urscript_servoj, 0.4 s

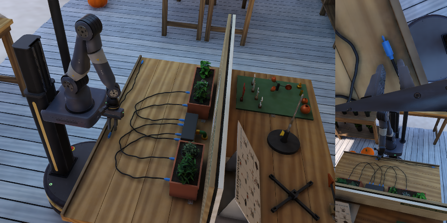R joints 12 28 131 -38 24 118, 286 -104 30, -2 -25 -97, -100 7 0, 24. Torso joints 498. Base. Camera 781 -1210 1222, -13 73 -67, 98 20 3
servoj([0.2057, 0.4804, 2.2909, -0.6668, 0.4224, 2.0568])
rq_move(199)
set_torso([0.498])
set_base([0.000, 0.000, 0.0000])

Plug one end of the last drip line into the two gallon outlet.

servoj([0.3246, 0.3668, 2.2757, -0.5439, 0.4999, 1.7999])
set_base([0.000, 0.000, -0.0001])
